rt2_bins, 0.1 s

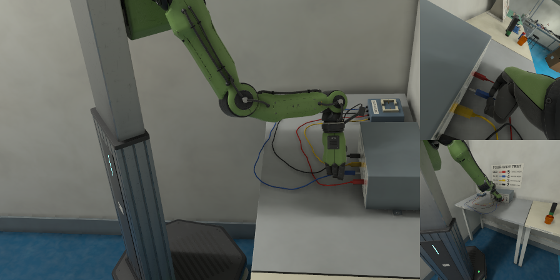R 397 -472 32, 17 3 -98, -64 -76 -13, 0, tips 17 37 106, 19 54 108, 7 44 67, -10 41 59. Base. Camera -440 -1494 1061, 32 76 -56, 89 -44 -9

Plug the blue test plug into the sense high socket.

0 130 127 129 128 128 128 255 128 128 128 128 128 128 128 128 128 128 128 128 128 128 128
